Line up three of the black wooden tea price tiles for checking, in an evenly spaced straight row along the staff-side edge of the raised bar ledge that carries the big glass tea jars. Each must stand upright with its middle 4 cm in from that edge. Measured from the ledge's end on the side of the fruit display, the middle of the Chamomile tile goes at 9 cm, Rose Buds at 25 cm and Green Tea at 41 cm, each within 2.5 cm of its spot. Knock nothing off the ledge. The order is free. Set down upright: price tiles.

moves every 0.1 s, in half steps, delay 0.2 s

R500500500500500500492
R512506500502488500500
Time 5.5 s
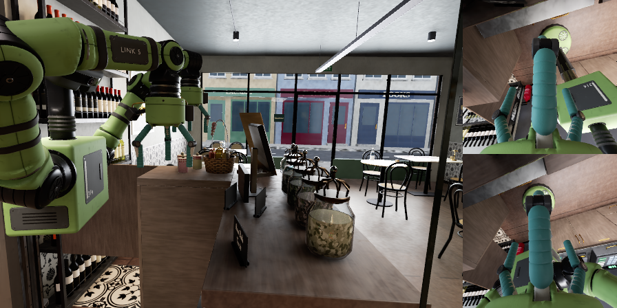C508 R464527392500600500517500401102e423483336 L464513468500600500518500402102e410473510

R529518502506470497485
R555532503509444495500
R581548504513418490491
R599558506517398488500
R610566506519388488492
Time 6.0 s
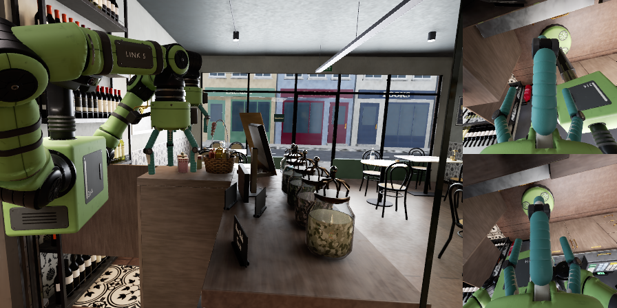C508 R468530392501600503534503406084e425484335 L464513469500600500518500402102e410473510

R612568506518384486500
R612568506520382485491
R612568506520382485500
R610566506520382485500
R599562506518394486500
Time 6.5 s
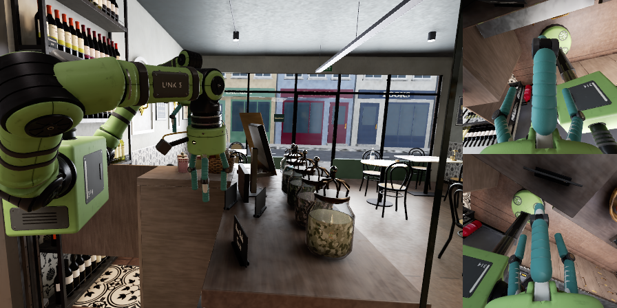C508 R489542393502598517589507454063e437495335 L464513468500600500518500402102e410473510

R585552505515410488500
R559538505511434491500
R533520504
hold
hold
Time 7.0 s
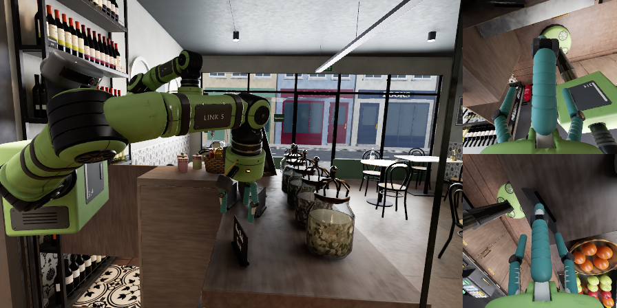C508 R506552394494596527599502515063e450504341 L464513468500600500518500402102e410473510

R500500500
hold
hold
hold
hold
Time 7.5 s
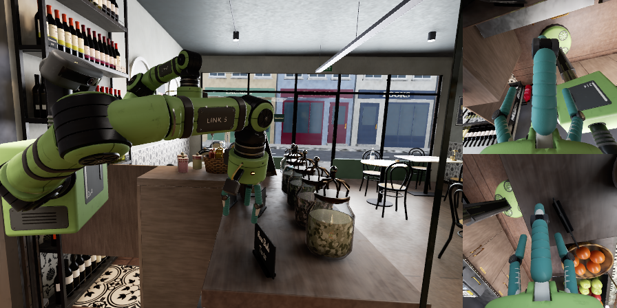C508 R507553394494596527598500520063e451505342 L464513468500600500518500402102e410473510

R515502490
R532506480
R554512465500498500500
R567518457
R565526460
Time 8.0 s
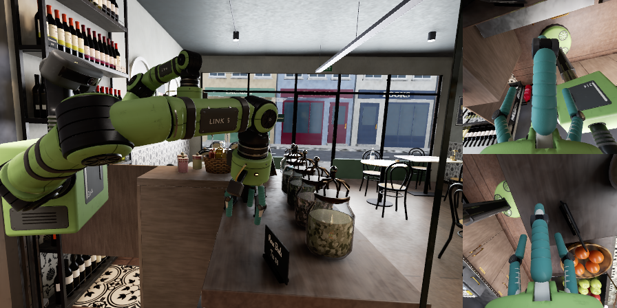C508 R509553393495596527598500520063e452506342 L464513469500600500518500402102e410473510

R555534471
R535550490
R517564504498498498488
R504568514
R498572514
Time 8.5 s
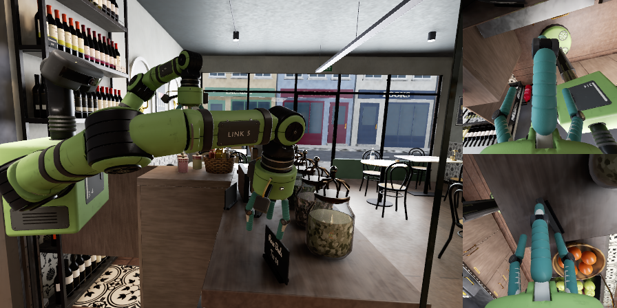C508 R520559387495596527598500521063e457510348 L464513468500600500518500402102e410473510

R501542510
R500522504
hold
R496500500502500500460
R498500502502500500460
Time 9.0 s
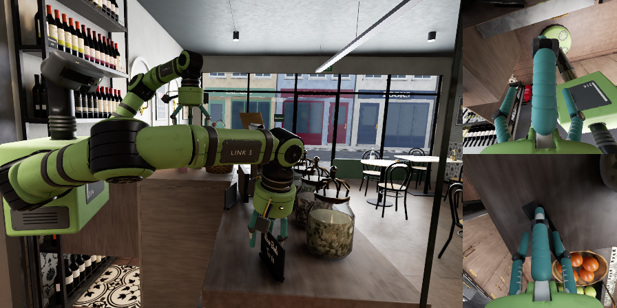C508 R520569389494596526598500522051e458513348 L465513468500600500518500402102e410473510

R500500502500500500460
R502502500500500500475
R502500500
hold
hold
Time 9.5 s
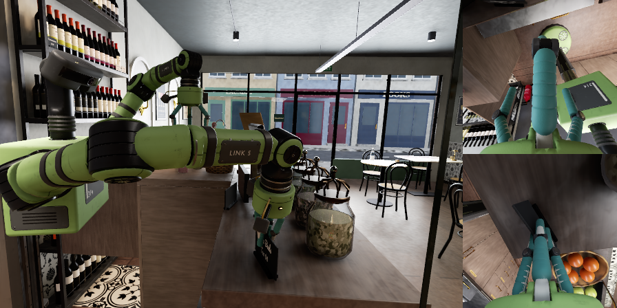C508 R520569389494596527598500522011e458514348 L464513469500600500518500402102e410473510

hold
hold
hold
R497484506
R492470517500504500500
R478460547500510500500
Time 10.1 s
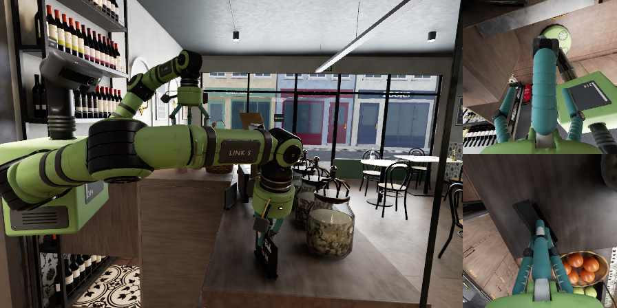C508 R520569389494596527598500522008e458514347 L464513469500600500518500402102e410473510

R463464577500518500500
R450474603500524500500
R442486618500530500500
R439494627500532502500
R439498627502530502500
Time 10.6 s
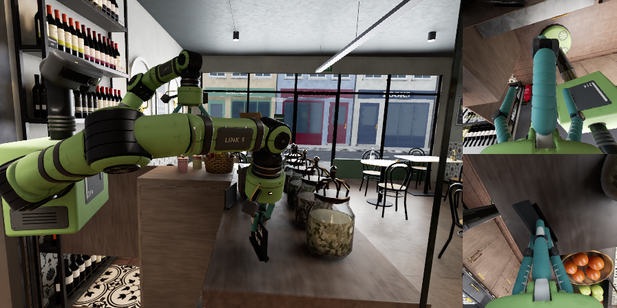C508 R516563398497596527599500514008e457509348 L464513468500600500518500402102e410473510

R441504620502524502500
R447510607502518500500e512494535
R458520582e517512526
R471526558e520528516
R486524530e515524508
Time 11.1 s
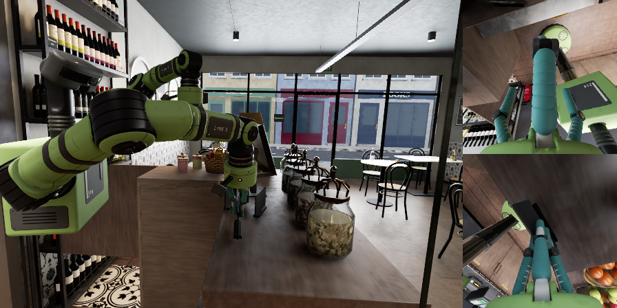C508 R504563422501596527600500496008e457503354 L464513469500600500518500402102e410473510

R494516515e510518503
hold
hold
hold
hold
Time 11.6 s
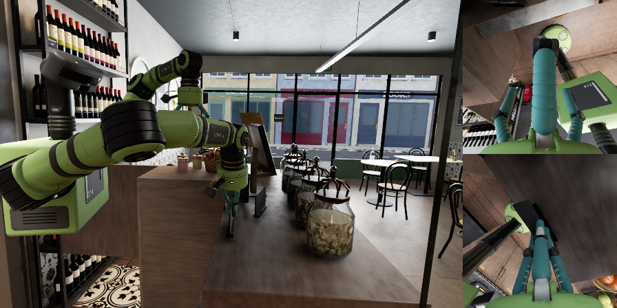C508 R501567429502596528600500494008e459507356 L464513468500600500518500402102e410473510

R498506498
R498512498
R498514498
R500512498
R500508500
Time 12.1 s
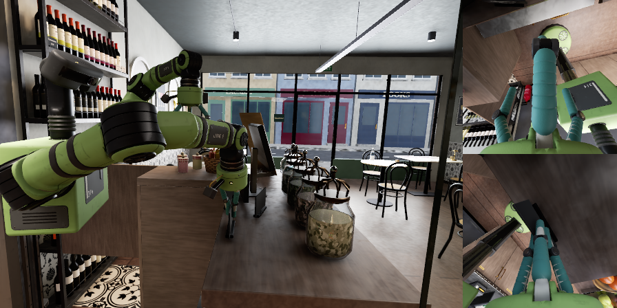C508 R501567429502596528600500494008e460507356 L464513469500600500518500402102e410473510

R500504500498500500540
R500502500498500500540
R500500500498500500540
R500500500500500500524
hold
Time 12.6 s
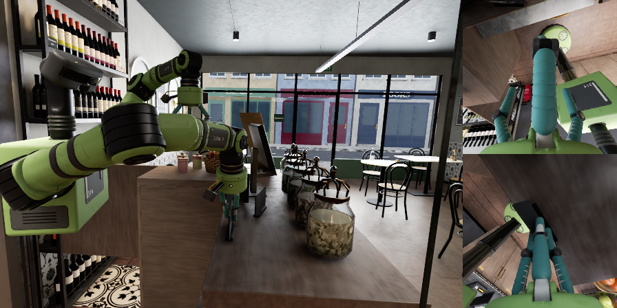C508 R501569429502596527600500494027e460507356 L464513469500600500518500402102e410473510

hold
hold
hold
R500480500500500500508 L500500500500500500493
R500458498500500500510 L502502500498498500485
R493424493 L511516505490490503500
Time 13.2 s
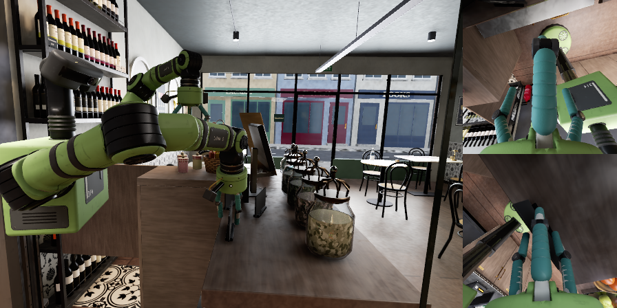C508 R501569429502596527600500494051e460507356 L464513468500600500518500402102e410473510

R482406482 L521534509479480509491
R459408461 L536554518467470512500
R436424441500500502510e453478431 L547568522458460515492
R416452422 L554578526452456518500
R404472409500500502510 L557582523450452518491e527564569
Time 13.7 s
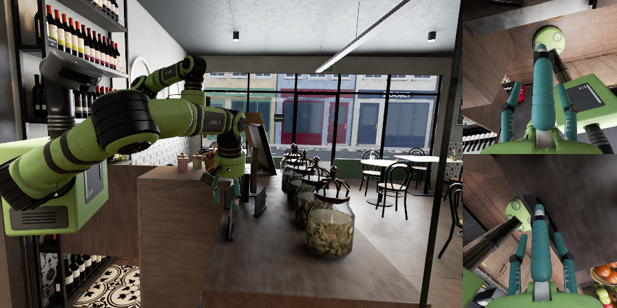C508 R498556427502596527600500494061e456502354 L466517469497600491526492404079e412476514

R399486400 L557582523448452519500e523568570
R395490398500500500508 L557582523448450519492e520570566
R393494399 L558580525448450519500
R393494401498498502509 L558582525448450519500
R395496404 L559582523450452518500
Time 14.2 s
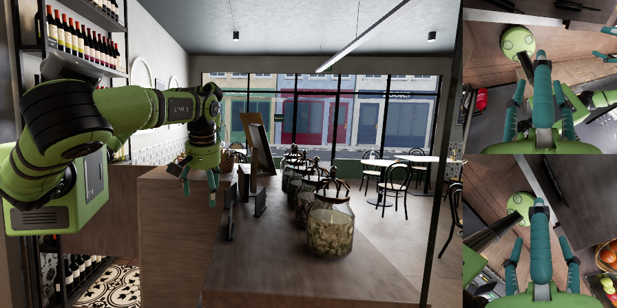C508 R481549410502596528600500494085e444503335 L477532474493590458555468423058e418488527

R402496409498498502509 L557582519450452518500
R418498422 L552574512456458516500
R433498436 L541564505462464515500
R456500457 L526542501475476509500
L514524500
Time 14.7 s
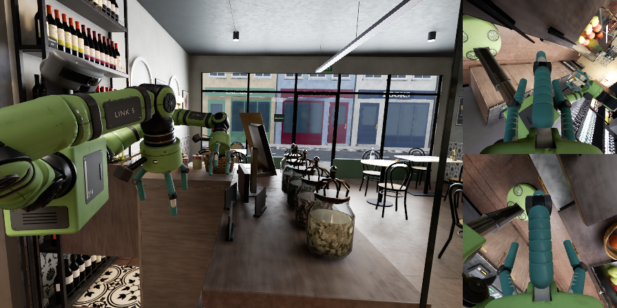C508 R462548392502596528600499494102e427512318 L488548478501571429580457458057e421504538

hold
hold
hold
R500500500
L502504500
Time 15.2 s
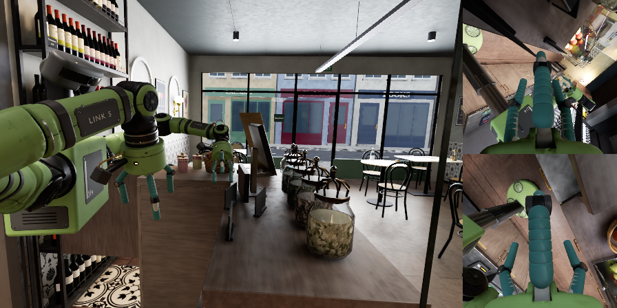C508 R456548387501596527600500495102e423517314 L492553478506562422585456471057e421510541

L508518499
L516536498
L526556495
L531566492
L531564492500498500500
L525554493500498500484
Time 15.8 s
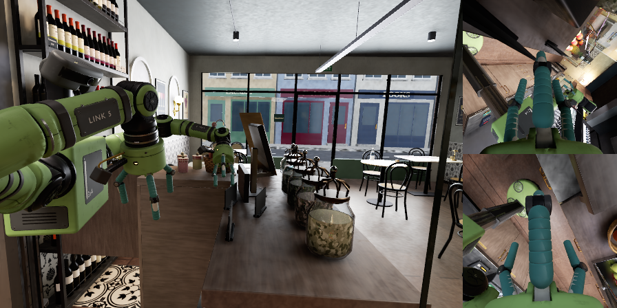C508 R456548387501596527600500495102e423517314 L493557478506563422585456471057e423512540

L512536497
L498520500500500500477
L484508504
L477502507500500500491
L471500510
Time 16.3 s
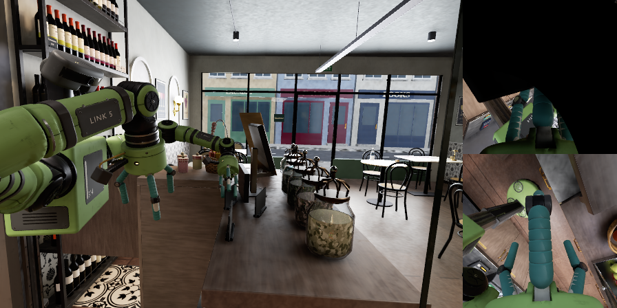C508 R456548387501596527600500495102e423517314 L498567477506563422585456472032e428517538

L473498511500500500492
L477500509
L485500506500500500500
hold
hold
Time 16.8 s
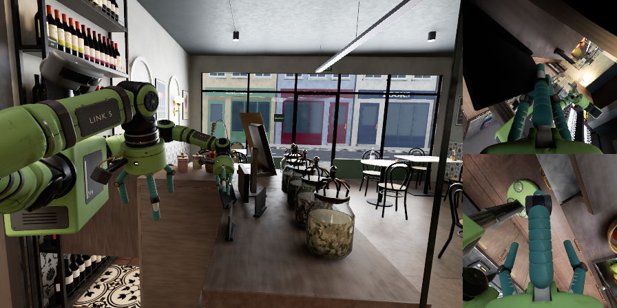C508 R456548387501596527600500495102e423517314 L493567478506563422585456472016e423517542

hold
L502500500500500500484
hold
hold
hold
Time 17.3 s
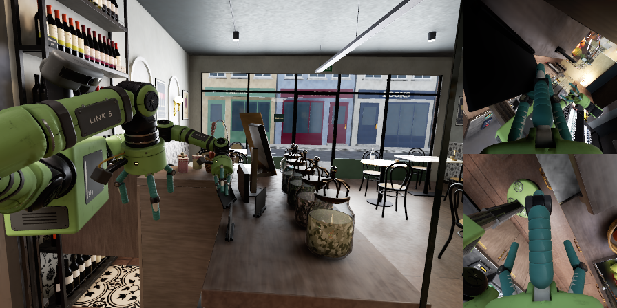C508 R456548387501596527600500495102e423517314 L492567479506563422585456472012e423517542

hold
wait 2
Le497518508
Le496532513
L498500500e496544517
Le498548514
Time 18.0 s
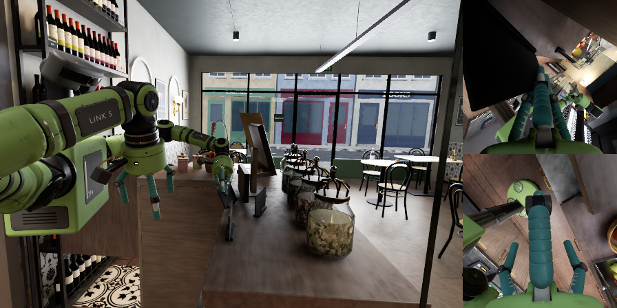C508 R456548387501596527600500495102e423516314 L492567478506563422585456472008e423517542

Le496552515
Le499552510
Le501554508
Le501556506
Le502554504
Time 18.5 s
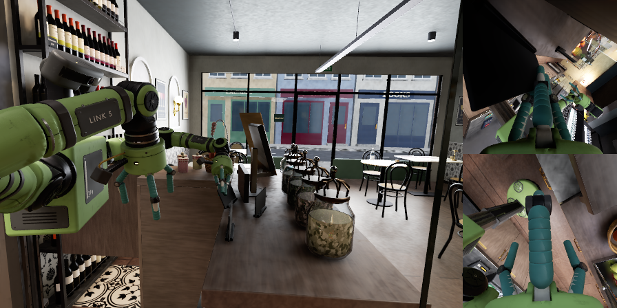C508 R456548387501596527600500495102e423516314 L492567478506563422585456471008e422526545

L502498500e502550502
Re500500500 L502482498e504538498
L503462492
L505434475
L506410455500498504500
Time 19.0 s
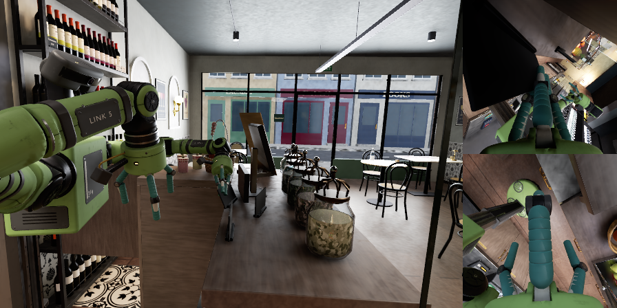C508 R456548387501596527600500495102e423517314 L492567478506563422585456472008e423536546

L509396430501494508500
L515394411502492514500
L519412391504490518500
L525432376504488520500
L527458366504488520500e563450409
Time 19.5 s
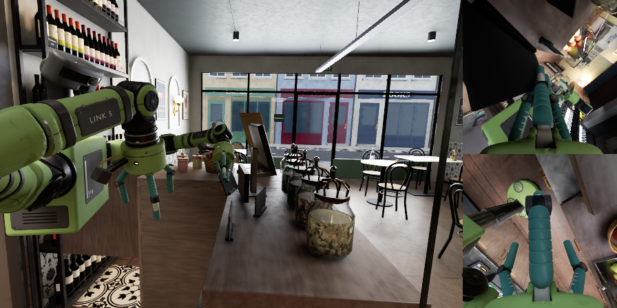C508 R456548387501596527600500495102e423516314 L493551470506563423587460473008e428531541

L531478359502486520500
L530492357503486522500
L528498353503486522500
L520500352505486522500
L512500351504486520500
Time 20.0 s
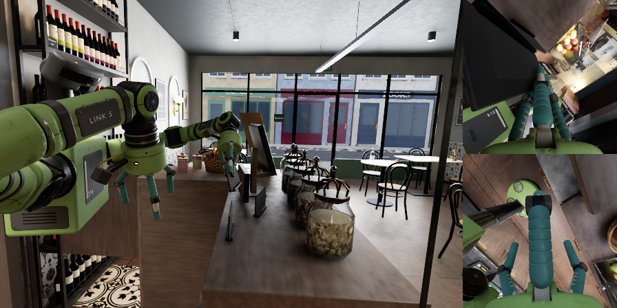C508 R456548387501596527600500495102e423516314 L499542445502566425594473479008e440522524

L501500351504486520500
L494500352502488520500
L487500350502488520500
L485500351502488520500
L483502351502488518500
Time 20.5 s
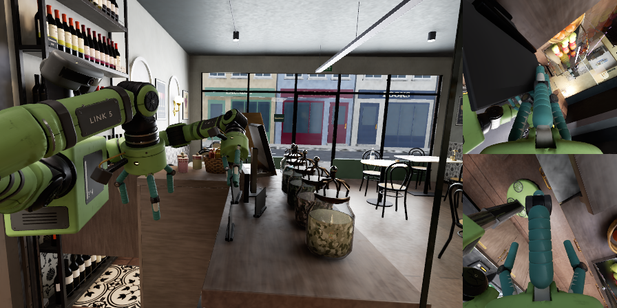C508 R456548387501596527600500495102e423516314 L501542416499568427598487487008e448518500

L484508355502490514500
L486534371
L489562393500496504500
L493590428
L497602462
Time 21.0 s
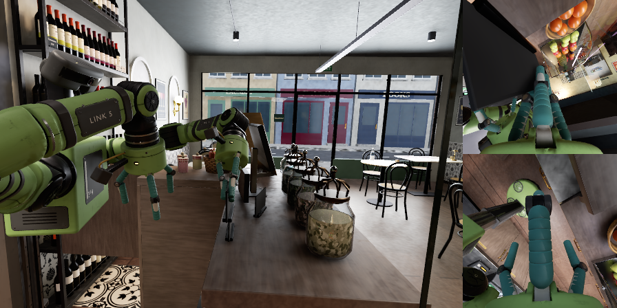C508 R456548387501596527600500495102e423516314 L498543388496569428600499493008e448518473

L500598486
L500580496
L500554500
hold
hold
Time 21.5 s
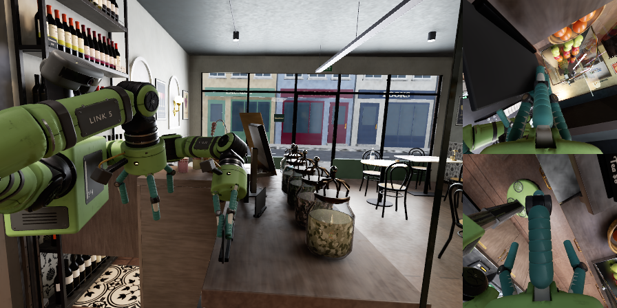C508 R456548387501596527600500495102e423517314 L497561379496569428600500494008e448527467

hold
hold
hold
hold
L500508502
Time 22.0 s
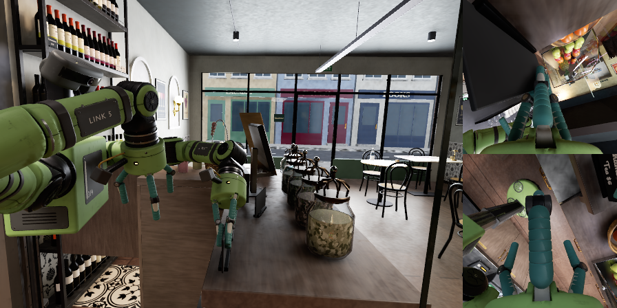C508 R456548387501596527600500495102e423517314 L497564379496569428600500494008e449529468

L500514502502500502500
L500518502
L500514500
hold
L500504500500502500540
